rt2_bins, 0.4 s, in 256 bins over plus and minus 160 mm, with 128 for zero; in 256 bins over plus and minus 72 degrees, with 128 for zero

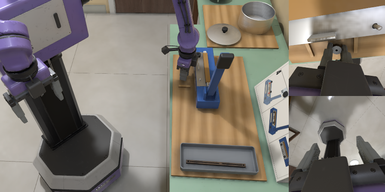R 396 -153 371, 0 0 -100, 0 -100 0, 94. L 380 438 32, 0 0 -100, 43 -90 0, 23. Base. Camera 916 -250 957, -48 41 -78, 67 74 -3

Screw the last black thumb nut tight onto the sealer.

0 128 128 128 128 128 128 0 139 128 164 128 128 169 255 128 128 128
